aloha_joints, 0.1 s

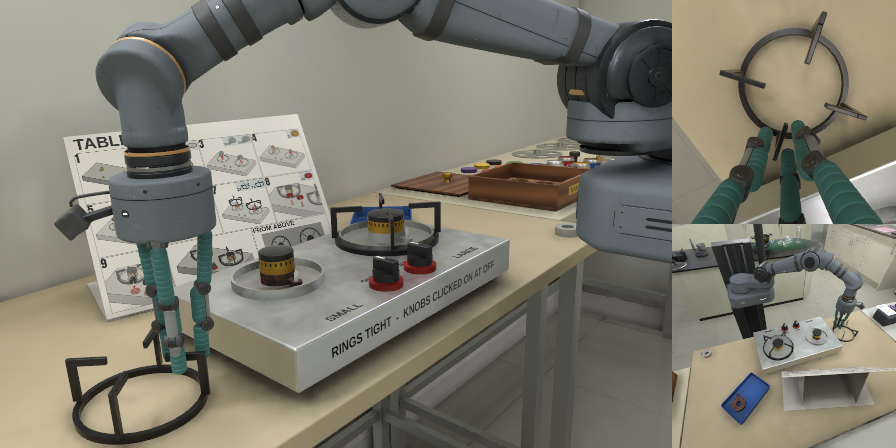R joints -67 16 61 57 -20 73 106, 430 529 61, 0 1 -100, 97 25 0, 26. Torso joints 801. Camera -94 811 356, 68 -69 -27, -72 -69 -5
[-1.175, 0.284, 1.072, 0.989, -0.346, 1.267, 1.849, 0.21, 0.801]

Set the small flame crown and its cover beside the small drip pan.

[-1.167, 0.277, 1.046, 0.988, -0.357, 1.300, 1.839, 0.52, 0.801]
